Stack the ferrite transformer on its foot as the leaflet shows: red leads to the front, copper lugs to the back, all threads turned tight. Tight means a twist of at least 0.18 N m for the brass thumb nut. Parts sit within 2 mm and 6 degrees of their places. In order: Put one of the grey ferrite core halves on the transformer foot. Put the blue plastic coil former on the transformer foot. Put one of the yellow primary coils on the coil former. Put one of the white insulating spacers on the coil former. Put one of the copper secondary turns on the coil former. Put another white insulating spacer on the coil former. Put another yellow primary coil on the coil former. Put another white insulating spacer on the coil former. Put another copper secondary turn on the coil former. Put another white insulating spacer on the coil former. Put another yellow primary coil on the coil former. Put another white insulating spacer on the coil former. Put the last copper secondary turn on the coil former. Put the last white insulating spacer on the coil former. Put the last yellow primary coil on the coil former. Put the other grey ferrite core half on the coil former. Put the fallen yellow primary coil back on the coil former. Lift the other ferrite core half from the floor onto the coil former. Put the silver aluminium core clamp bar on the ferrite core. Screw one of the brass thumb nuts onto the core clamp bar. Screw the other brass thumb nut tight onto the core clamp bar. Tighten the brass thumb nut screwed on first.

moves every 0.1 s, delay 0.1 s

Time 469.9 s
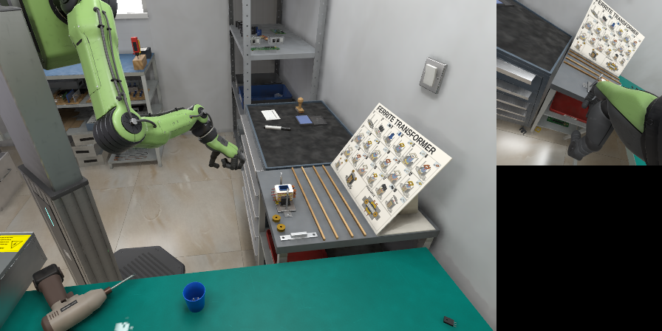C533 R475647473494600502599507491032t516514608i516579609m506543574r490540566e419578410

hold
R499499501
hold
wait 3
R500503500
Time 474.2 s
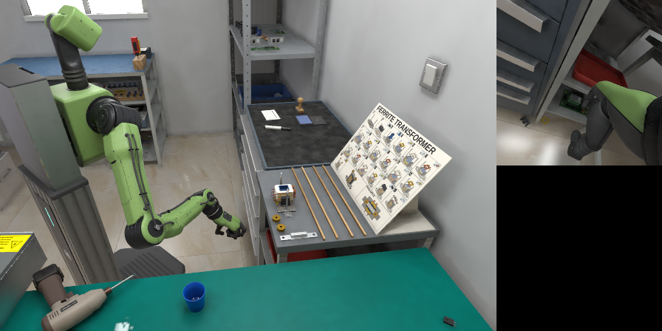C533 R475732473493600503599507491032t516514608i516579609m506543574r490540566e419662411

R500522500e500522500
R500522500e500522500
R500521501e500522500
R500518501e501520499
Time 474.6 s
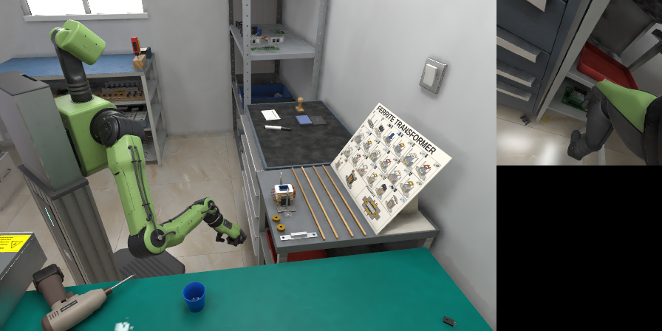C533 R475741473493600502599507491032t516514608i516579609m506543574r490540566e419671410

R500515500e502517498
R499512500e501513499
R500508500e500509500
R500505500e500505500
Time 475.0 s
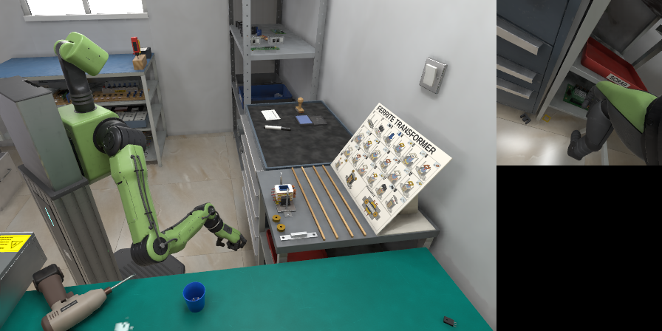C533 R474746473494600502599507491032t516514608i516579609m506543574r490540566e420677410

hold
hold
hold
hold
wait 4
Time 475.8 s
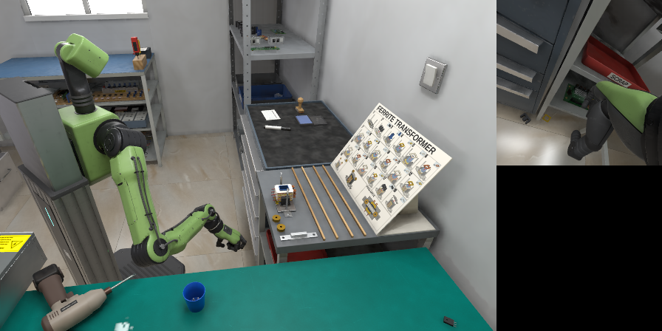C533 R474747473494600502599507491032t516514608i516579609m506543574r490540566e420678410

R500502500
R500505500e500504500
R500508500e500508500
R500512500e500512500
R500515500e500515500
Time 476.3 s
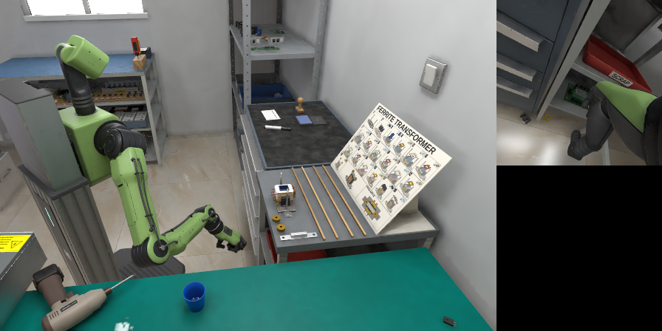C533 R475750473494600502599507491032t516514608i516579609m506543574r490540566e419681410

R500518500e500518500
R500520500e500520500
R500523500e499522501
R499526500e498524502
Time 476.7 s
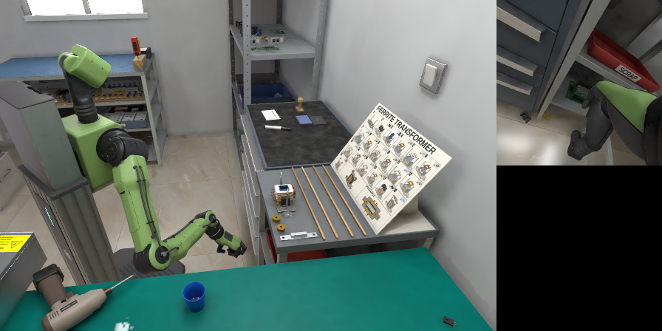C533 R475758473494600502599507491032t516514608i516579609m506543574r490540566e419690410

R499527501e498525502
R500525501e499524501
R500523500e500523501
R500522500e500522500
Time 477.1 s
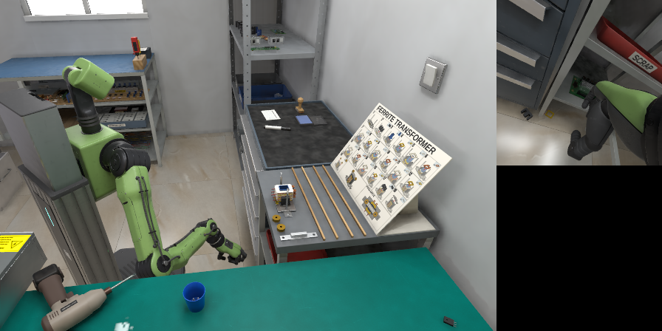C533 R475769473493600503599507491032t516514608i516579609m506543574r490540566e419701411

R499523500e499522500
R499523500e500522500
R500523500e500522500
R500522500e500522500
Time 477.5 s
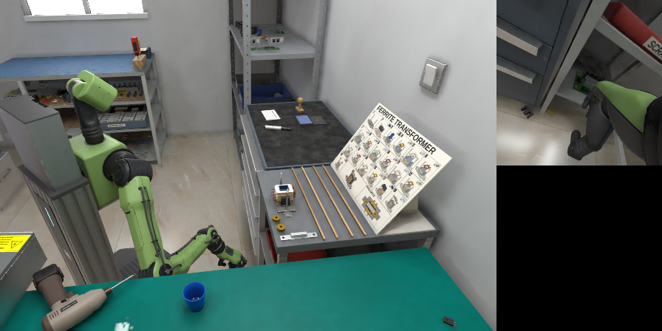C533 R474779473493600503599507491032t516514608i516579609m506543574r490540566e419710411

R500522500e500522500
R499523500e499523500
R499524500e499523501
R500524500e499523501
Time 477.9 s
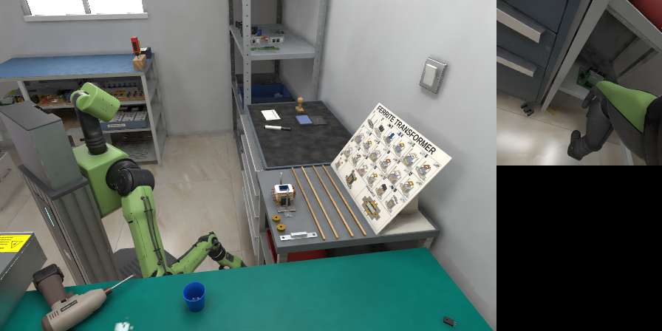C533 R474789473493600503599507491032t516514608i516579609m506543574r490540566e419720411

R500523501e500523501
R500522501e500522500
R500522500e500522500
R500523500e500522500
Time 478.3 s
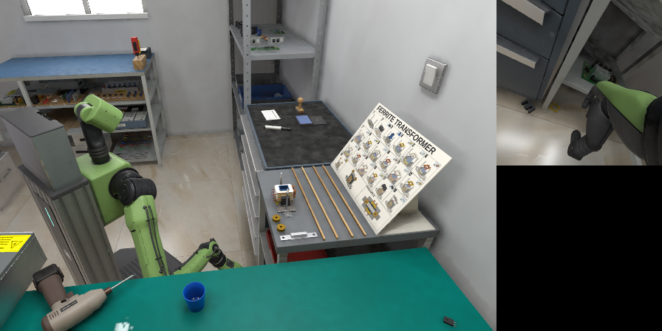C533 R475799473493600503599507491032t516514608i516579609m506543574r490540566e419730411

R499523500e499523501
R499523500e499523501
R500523500e499523500
R500523500e500523501
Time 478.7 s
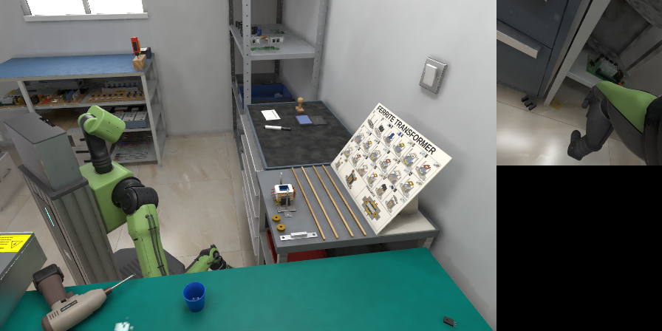C533 R474809473493600502599507491032t516514608i516579609m506543574r490540566e419740411

R500523500e500522500
R500522500e500522500
R500523500e499523501
R499522500e500522500
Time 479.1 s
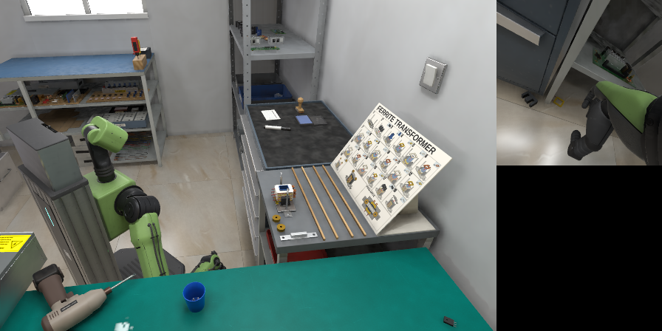C533 R475819473493600502599507491032t516514608i516579609m506543574r490540566e419750411

R499522501e500522500
R500524500e499523501
R500523500e500523501
R500522500e500522500
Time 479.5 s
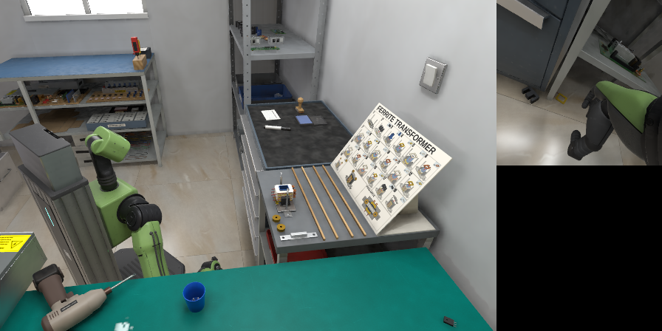C533 R475829473493600502599507491032t516514608i516579609m506543574r490540566e419760411

R500522500e500522500
R500524500e499523501
R499522500e500522500
R499520501e501521499
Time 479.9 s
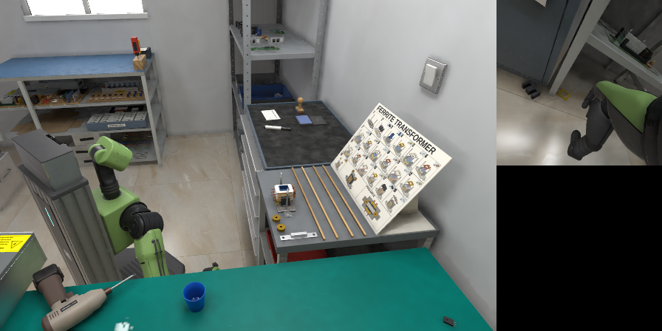C533 R475839473493600502599507491032t516514608i516579609m506543574r490540566e419770410

R500516500e502519498
R500513500e501515499
R500510500e500510500
R500507500e500506501
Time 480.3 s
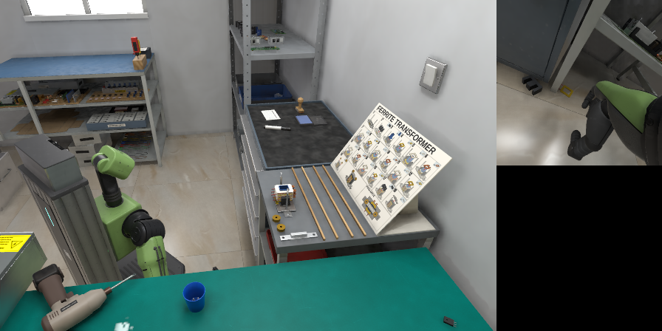C533 R474846473494600502599507491032t516514608i516579609m506543574r490540566e419777410

hold
hold
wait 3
R500501500
hold
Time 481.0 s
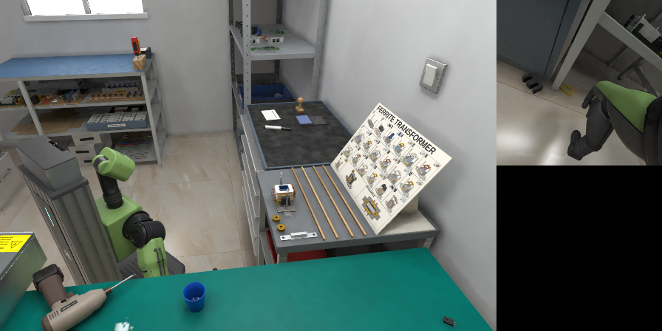C533 R474847473494600502599507491032t516514608i516579609m506543574r490540566e419778410

hold
hold
R500501500
R500506500e500507500
R500514500e501515500
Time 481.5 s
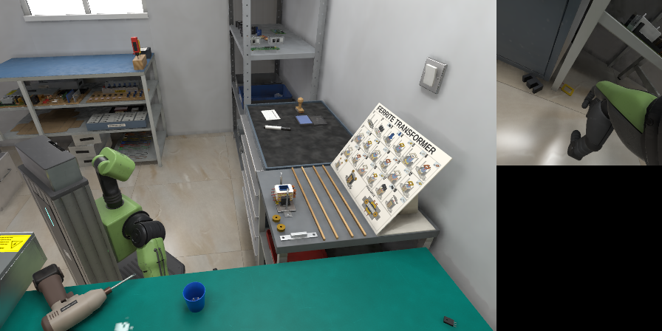C533 R474848473494600502599507491032t516514608i516579609m506543574r490540566e419779410

R500522500e500521500
R500526500e498524501
R500527500e498525502
R500525500e499524501
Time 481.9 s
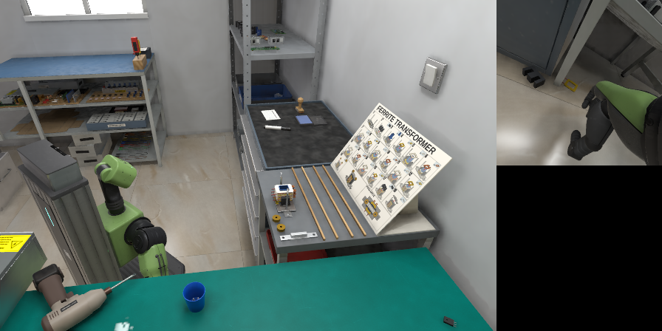C533 R475859473493600502599507491032t516514608i516579609m506543574r490540566e419789411

R499522500e500522500
R499517500e501520498
R500509500e502512498
hold
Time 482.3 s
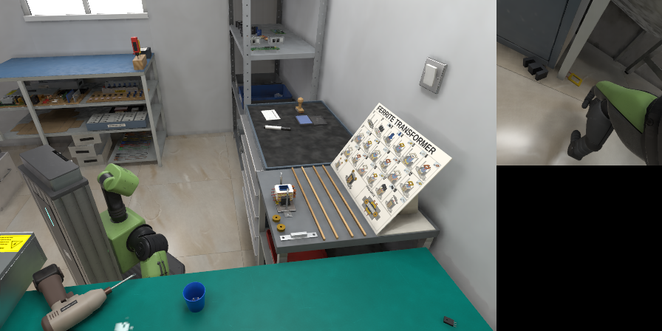C533 R474866473494600502599507491032t516514608i516579609m506543574r490540566e420797410

hold
hold
hold
R510501501499500499500
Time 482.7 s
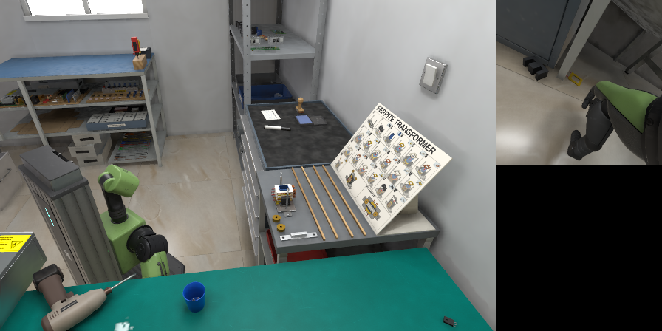C533 R474866473494600502599507491032t516514608i516579609m506543574r490540566e420797410

R520503503498500498500
R528503504498500497500
R532503504498500497500
R534502504497500497500
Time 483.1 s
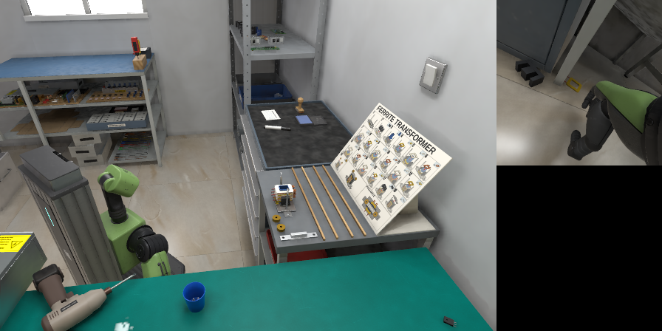C533 R486867475497600499600503491032t516514608i516579609m506543574r490540566e424800416

R534502504497501497500
R534502504497501498500
R534503503498501498500
R534503503498501498500
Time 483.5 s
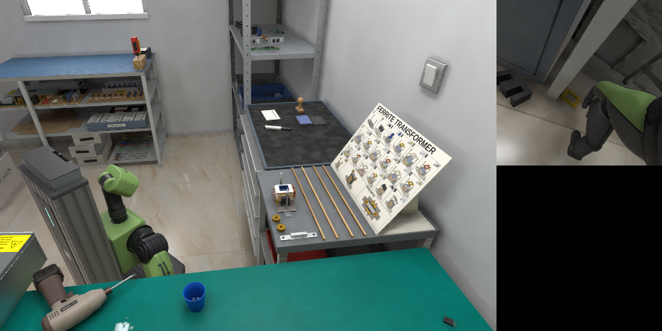C533 R500869477500600495599499489032t516514608i516579609m506543574r490540566e430803425

R534502503
R530503503499500499500
R525505503
R516507502
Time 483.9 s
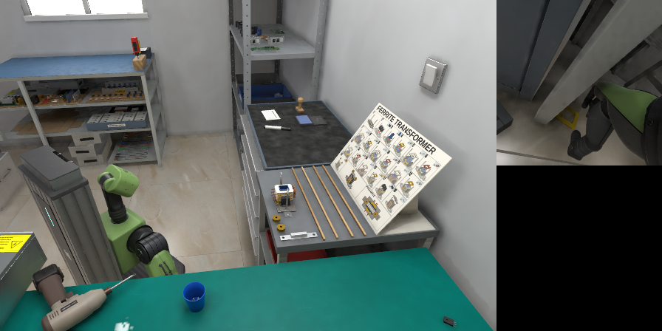C533 R513871478502600493599497489032t516514608i516579609m506543574r490540566e435805434

R507507502
R502504501
R501502500500500500500
hold
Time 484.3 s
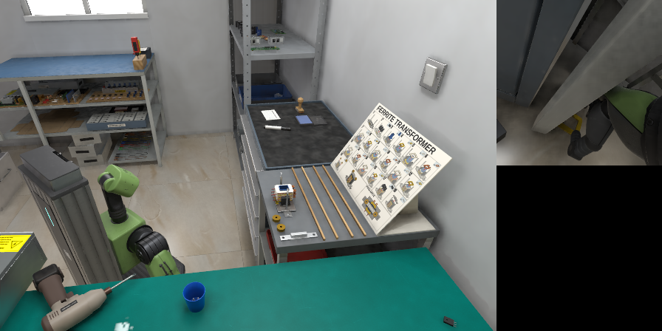C533 R515873479501600494599498489032t516514608i516579609m506543574r490540566e436805436

hold
hold
R500504501502500500500
R499508503504500500500
R499511503504500500500
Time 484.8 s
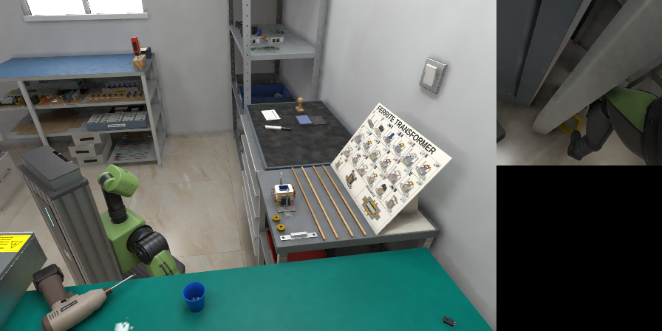C533 R515874479501600495599498489032t516514608i516579609m506543574r490540566e436806436

R499511502504500500500
R500510501503500500500
R500508500502500500500
R500504500
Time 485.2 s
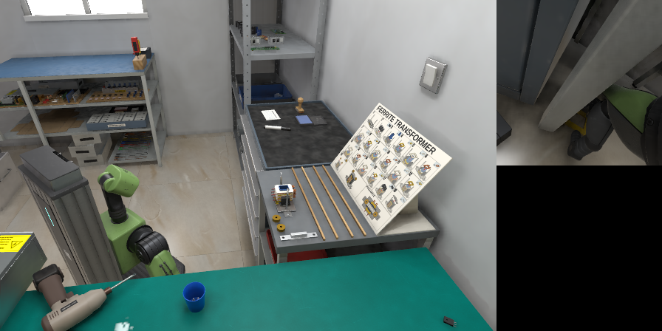C533 R515879481502600500599498489032t515515608i516579609m506543574r490540566e435807438

R500504499501500500500
Rt502499501
hold
Rt503503500i501496499
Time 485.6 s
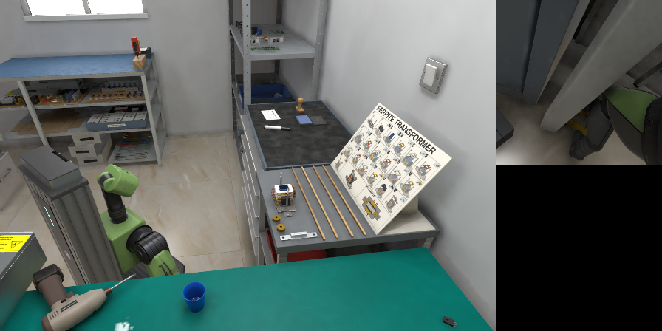C533 R514879481502600501599498489031t513515607i516579609m506543574r490540566e435807438

Rt503504499i501495499
hold
Rt504505500i501495500
Rt503505500i500495500
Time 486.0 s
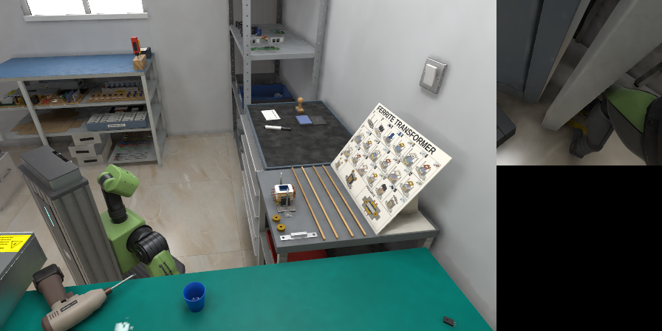C533 R514879481502600501599498489026t514518606i517575607m506543574r490540566e434807438

Ri500495500
Rt502500500i500499500
Rt502503500i501498499m500500498r500501498
R501502497t502504500i501497499m500500497r500500497
Ri500496499m500500497
Rm500500497r500500497
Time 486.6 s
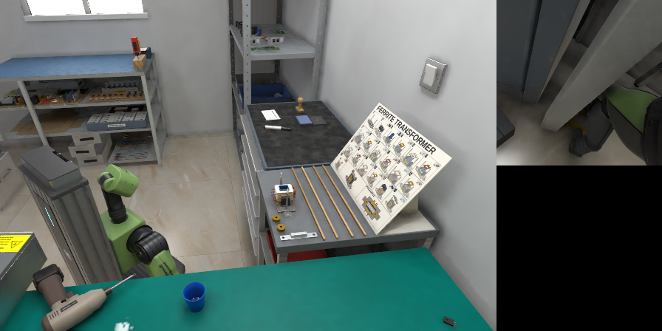C533 R514880481502600502599498489024t515519606i517573607m506544572r490540564e435807438

Rm500500497r500500497
Rm500500497
Rt501504500m500500497r500499499
Rt501502500
